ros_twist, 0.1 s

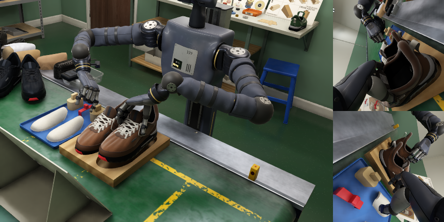R 534 -186 886, 49 1 -87, -2 100 0, 43, tips 15 7 125, 16 86 125, 6 43 75, -10 40 66, -21 39 60. L 557 97 933, 42 2 -91, -2 100 1, 80, tips 15 1 126, 22 -94 125, 4 -93 125, -12 -88 122, -28 -91 108. Base. Camera 1322 759 1608, -71 -49 -51, -61 79 9

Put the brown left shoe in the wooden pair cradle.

right_twist: {linear: {x: 0.000, y: 0.000, z: 0.000}, angular: {x: 0.00, y: 0.00, z: 0.00}}
right_gripper: {position: 0.043}
right_thumb: {thumb_x: 0.000, thumb_y: 0.000, thumb_z: 0.000}
right_index: {index_x: 0.000, index_y: 0.000, index_z: 0.000}
right_middle: {middle_x: 0.000, middle_y: 0.000, middle_z: 0.000}
right_ring: {ring_x: 0.000, ring_y: 0.000, ring_z: 0.000}
right_little: {little_x: 0.000, little_y: 0.000, little_z: 0.000}
left_twist: {linear: {x: 0.000, y: 0.000, z: 0.000}, angular: {x: 0.00, y: 0.00, z: 0.00}}
left_gripper: {position: 0.065}
left_thumb: {thumb_x: 0.000, thumb_y: 0.000, thumb_z: 0.000}
left_index: {index_x: 0.000, index_y: 0.000, index_z: 0.000}
left_middle: {middle_x: 0.000, middle_y: 0.000, middle_z: 0.000}
left_ring: {ring_x: 0.000, ring_y: 0.000, ring_z: 0.000}
left_little: {little_x: 0.000, little_y: 0.000, little_z: 0.000}
cmd_vel: {linear: {x: 0.000, y: 0.000}, angular: {z: 0.00}}
